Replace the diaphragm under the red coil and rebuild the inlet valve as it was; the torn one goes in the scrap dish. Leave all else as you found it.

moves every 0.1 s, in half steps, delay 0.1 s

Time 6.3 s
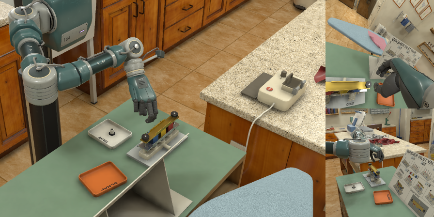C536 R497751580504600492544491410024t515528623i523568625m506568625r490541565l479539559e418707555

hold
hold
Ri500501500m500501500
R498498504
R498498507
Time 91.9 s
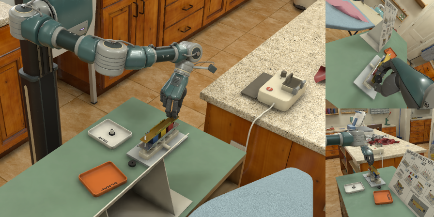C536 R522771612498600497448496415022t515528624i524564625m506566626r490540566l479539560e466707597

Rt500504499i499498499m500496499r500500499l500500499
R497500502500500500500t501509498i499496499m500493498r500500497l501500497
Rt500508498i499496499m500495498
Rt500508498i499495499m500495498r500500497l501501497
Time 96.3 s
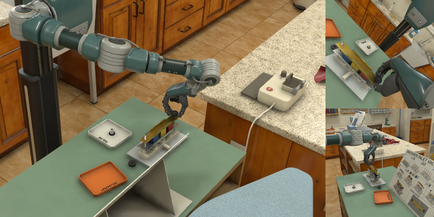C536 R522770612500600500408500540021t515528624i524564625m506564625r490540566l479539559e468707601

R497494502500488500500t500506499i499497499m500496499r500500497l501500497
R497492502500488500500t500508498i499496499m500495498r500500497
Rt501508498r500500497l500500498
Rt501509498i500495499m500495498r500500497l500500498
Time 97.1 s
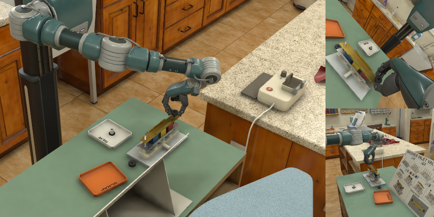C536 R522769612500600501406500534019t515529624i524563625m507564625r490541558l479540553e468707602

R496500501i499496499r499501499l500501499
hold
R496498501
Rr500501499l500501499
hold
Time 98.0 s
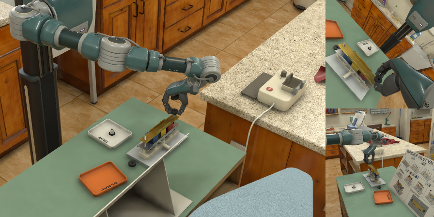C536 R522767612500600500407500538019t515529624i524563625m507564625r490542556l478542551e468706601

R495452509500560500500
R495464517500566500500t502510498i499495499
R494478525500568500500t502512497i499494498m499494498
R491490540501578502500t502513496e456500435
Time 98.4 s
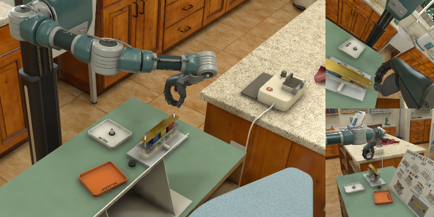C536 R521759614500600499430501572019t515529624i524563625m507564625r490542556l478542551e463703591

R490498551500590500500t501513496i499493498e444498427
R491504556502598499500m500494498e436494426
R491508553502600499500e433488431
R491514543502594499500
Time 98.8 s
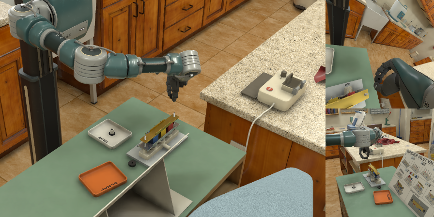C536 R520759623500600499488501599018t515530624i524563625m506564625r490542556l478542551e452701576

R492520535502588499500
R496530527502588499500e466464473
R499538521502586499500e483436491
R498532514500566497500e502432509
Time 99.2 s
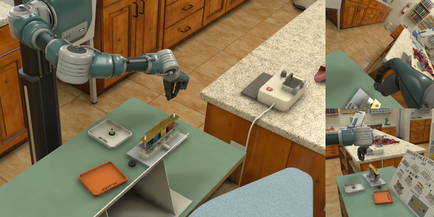C536 R519764629499600500551501586018t515530624i524563625m506564625r490542556l478542551e441696567

R499526508499546498500e507442515
R498522504499536498500e514444524
R498522501500534500500t501511497i498494498m500495498
R497520502500534500500t501508498i498495498m500496499e523444538
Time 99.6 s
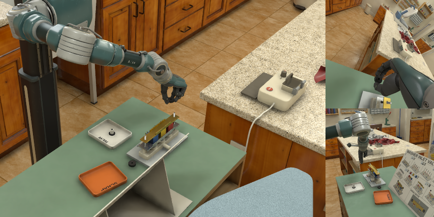C536 R519770630500600500577500564018t515530624i524563625m506564625r490542556l478542551e443683571

R498522504498536501500e518472526
R497526505498540501500e504532492
R498530504500546500500e490584465
R500530500500550500500e490590467
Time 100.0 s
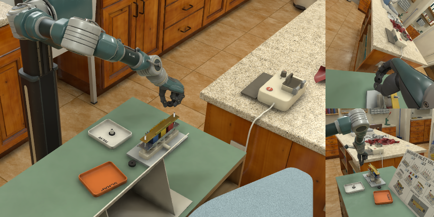C536 R518775631499600500591501541019t515530624i523563625m506564626r490542556l478542551e446678575

R502530499499552498500t501511497i500494498m500494498e499576486
R502540503499566498500t501513496i499493498e514576504
R501554504500586500500
R501558504498594501500e542580540
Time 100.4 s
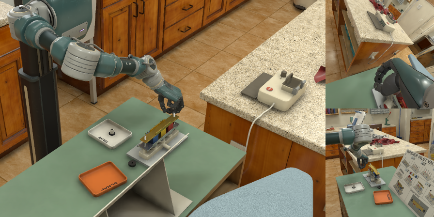C536 R518783630500600500600500498018t515530624i524563625m506564626r490542556l478542551e446696571

R500554503497590500500e544572552
R498544504497566500500m500493497e533556545
R497534502498540501500e519540531
R498520501498520501500t502511497m500494498e511520517
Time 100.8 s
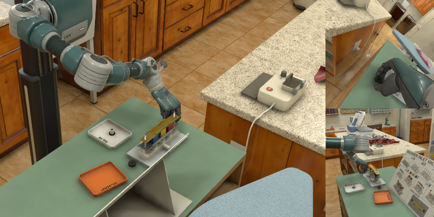C536 R519793630500600500584500446018t515530624i523563625m506564625r490542556l478542551e453711579

R500510503t501509498i500495499m500496499e506506508
hold
Rt501510498i499494499m500496499
Rt501512496i499494498m500495498
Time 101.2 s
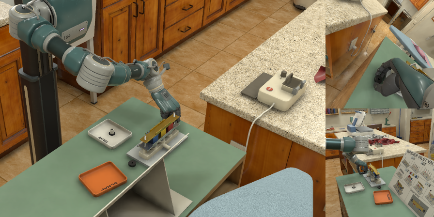C536 R519795630500600500581500441019t515529624i524563625m506563625r490542556l478542551e455713582

Rt501514496i499493498m500494498
Rt501512497i499494498m500495498
Rt500505499i499498499m500498499
Rt500499500i500501500m500501500
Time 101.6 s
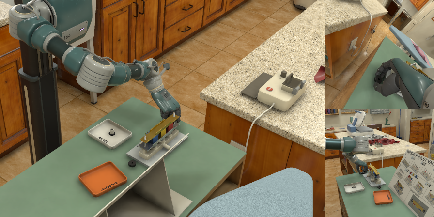C536 R519795630500600500581500441018t515529624i524562625m506563625r490542556l478542551e455713582

Rt500499500
Rt500498500i500502500m500502500
Rt500498500i500503500m500503500
Rt500495500i500506500m500506500
Rt500494500i500507500m500506500r500498503l500499501
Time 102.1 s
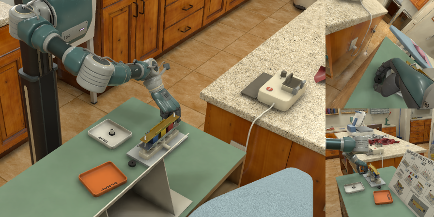C536 R519795630500600500581500441022t515527624i524565625m506565625r490542556l478542551e455713582

Rm500505501r500498506l501498505
Rt501496501i500505501m500504501r500499505l500498504
R498500501r500500503l501498504
R498488501t500501500m500501500r500500505l500499505
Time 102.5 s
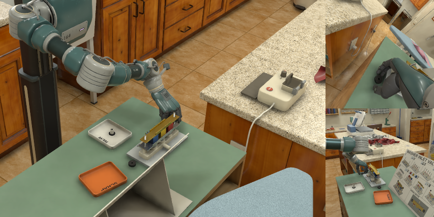C536 R519795630500600500581500441033t515522624i524571625m506570625r490541561l478540555e455713582

R498470501t500508498i500498499m500497499r500500504l501500504
R500436503t501514497i499494498m500493498r500501500l500501500
R500406503t501515497i499492498m500492498r500500497l501501497e496446488
R500388500t500496501i500502501m500501501r500499501l500500501e494428487
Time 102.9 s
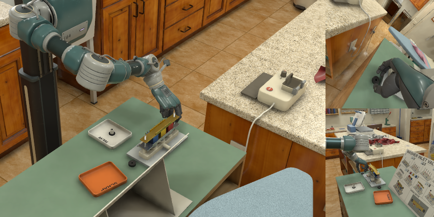C536 R518788630500600500581500441026t515528623i524570625m506568624r490541565l479539559e454710580

R499386496t499489502m500506501r500500502l500500502
R492400473t499487502i501506501m500508501r500500502l500500502
R485414446r500500501l500500501
R477448416e435464444
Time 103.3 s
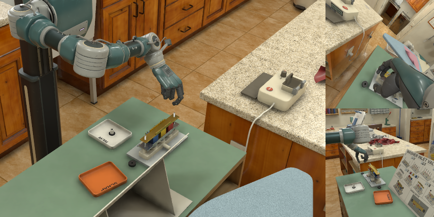C536 R518765628500600500581500441032t515524624i524571625m506571625r490541565l478539559e451696576

R472476400e419476437
R470494394e418494442
R472500397500500500500e418500448
R478512421e439508464
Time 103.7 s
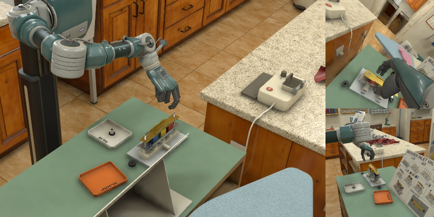C536 R513758608500600500581500441036t515521624i524572625m506573625r490540566l478539559e436691564

R485526448e460512478
R493536475
R499538493
R498526501
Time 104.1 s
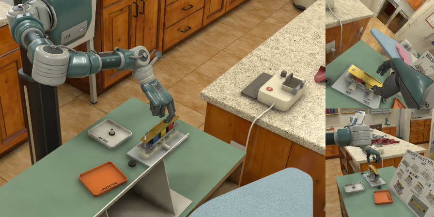C536 R509763595500600500581500441036t515521624i524572625m506573625r490540566l478539559e426693558

R498512504
hold
R500500503
hold
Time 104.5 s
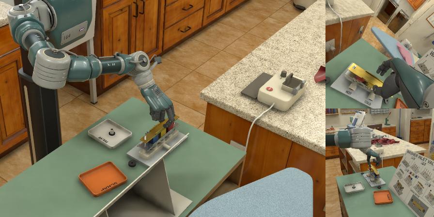C536 R509767595500600500581500441036t515521624i524572625m506573625r490540566l478539559e426695558

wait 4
R501498504
R502498503
hold
hold
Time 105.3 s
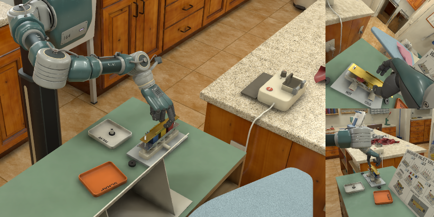C536 R510767595500600500581500441036t515521624i524572625m506573625r490540566l478539559e427695558

hold
R502512503
R502526503500502500500
R502530503
R500524503
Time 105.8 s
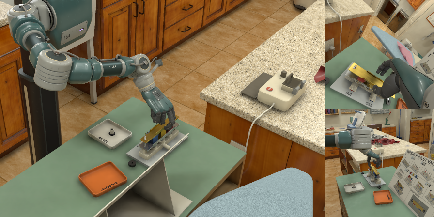C536 R510770595500600500580500440036t515521624i524572625m506573625r490540566l478539559e427697559

R500512503
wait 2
Rt500503500i500498500m500498500
Rt500505500i500496500m500496500
Ri500496500
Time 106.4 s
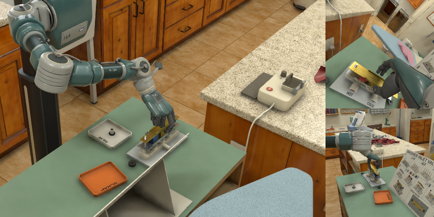C536 R510772595500600500580500440036t515522624i524572625m506573625r490540566l478539559e428699559

Rt500499500i500496500m500496500
Ri500496500m500496500
Ri500496500m500496500
Ri500496500m500496500
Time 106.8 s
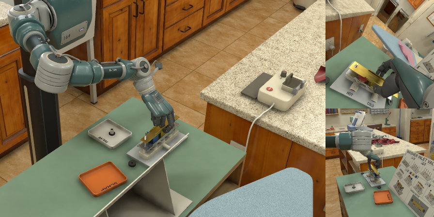C536 R510772595500600500580500440029t515523624i524567625m506567625r490540566l478539559e428699559

Ri500495500m500496500
Ri499500500m500496500
Ri500499500m500501500
Rt501507499i499497499m500499499
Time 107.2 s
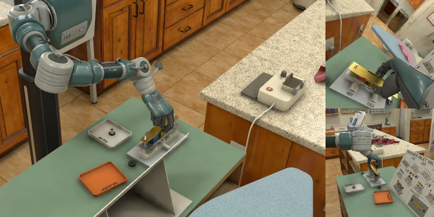C536 R510772595500600500580500440027t515522624i524564625m506563625r490540566l478539559e428699559

Rt501513498i499494498m500496498r500500497l501500497
R500498503t501517497i499492498m500493498
R500484503t501515497r500500497
R500464503t501516497i499491498m499493498r500500497l501500498
R501436502t501515496m499492497l501501498e494462499
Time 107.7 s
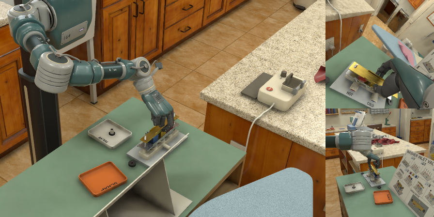C536 R510772595500600500580500440023t515525624i524563625m507564625r490540563l479539557e428698559

R506418495r500500497l500500498e488450497
R519428472r500500497l500500498e489460499
R536458449e490480497
R551488426r500501497l500501498
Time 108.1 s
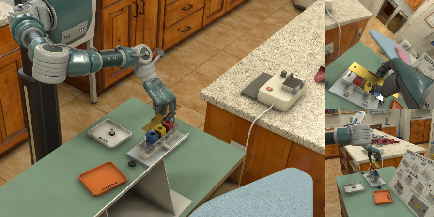C536 R512758592500600500580500440023t515525624i524563626m506563625r490540560l479539554e426690558

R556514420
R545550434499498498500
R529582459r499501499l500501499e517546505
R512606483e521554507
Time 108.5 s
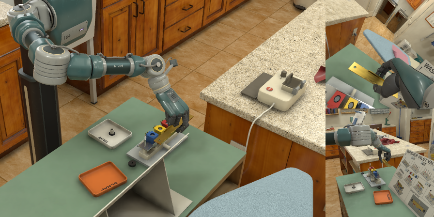C536 R523760577500600500581501441023t515525624i524563626m506563625r490541557l479540552e427693559

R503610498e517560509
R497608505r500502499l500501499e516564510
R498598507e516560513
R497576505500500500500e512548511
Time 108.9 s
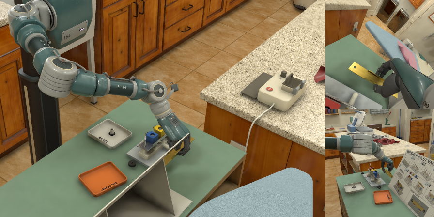C536 R524783574500600500581500441023t515525624i524562626m506563625r490542556l478541551e430705560

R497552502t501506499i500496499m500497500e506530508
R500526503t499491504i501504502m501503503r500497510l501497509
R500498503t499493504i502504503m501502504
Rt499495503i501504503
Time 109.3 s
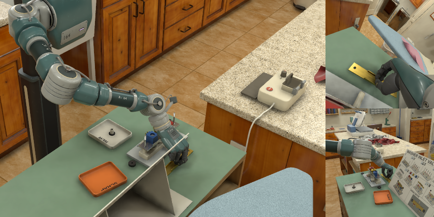C536 R524793574501600500581499441000t516539621i522551622m506552621r490542557l478541552e432711562

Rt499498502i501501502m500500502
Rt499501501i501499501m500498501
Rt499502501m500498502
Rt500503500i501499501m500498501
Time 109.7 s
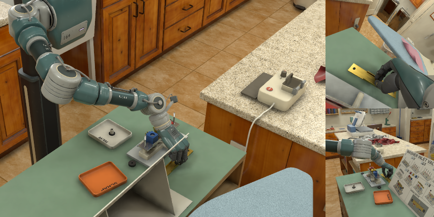C536 R525792574500600500581500441000t515538624i523551624m506553624r490540566l479539560e432710562

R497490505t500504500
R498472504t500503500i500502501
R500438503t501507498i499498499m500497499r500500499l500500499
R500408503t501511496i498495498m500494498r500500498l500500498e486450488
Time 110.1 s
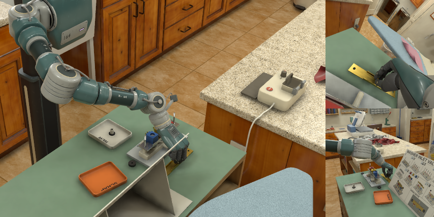C536 R525790574500600500581500441000t515540624i524551625m506551625r490540566l479539560e431709561

R496392514t501506497i499499499m500499499e490438490
R491392530t500489500i502513501m500514501r500500499l501500500
R483418559t499475501i502524501m500525501r500500502l500500501
R476450588t499472501i500522500m500526500
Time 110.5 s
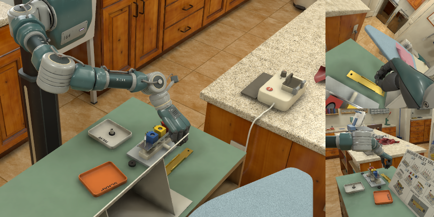C536 R524770576500600500581500441000t516541623i523553625m507552625r490540564l479539558e429698559

R469478606i499518499m500518499l500500501e524482514
R469492609
R474508590m500503500
R481524566
